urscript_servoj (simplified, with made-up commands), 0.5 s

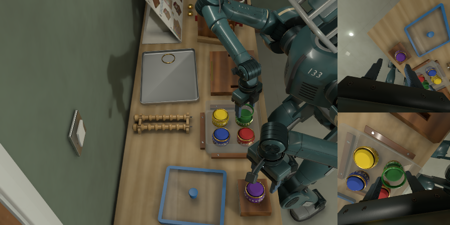R joints 118 24 -108 128 -72 71 -10, 296 -52 79, 0 0 -100, -96 -29 0, 64. L joints 133 52 -112 90 -65 103 -130, 450 309 247, -1 0 -100, 25 -97 0, 60. Torso joints 254. Base. Camera 816 716 1209, -17 -60 -78, -92 37 -8
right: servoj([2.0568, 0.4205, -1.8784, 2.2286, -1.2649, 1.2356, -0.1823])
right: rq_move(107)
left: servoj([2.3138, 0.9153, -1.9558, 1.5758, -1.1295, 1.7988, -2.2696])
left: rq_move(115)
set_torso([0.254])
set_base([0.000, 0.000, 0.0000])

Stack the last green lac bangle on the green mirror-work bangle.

right: servoj([2.0051, 0.4011, -1.9294, 2.2343, -1.3511, 1.1930, -0.1509])
right: rq_move(118)
set_base([0.000, 0.000, -0.0001])
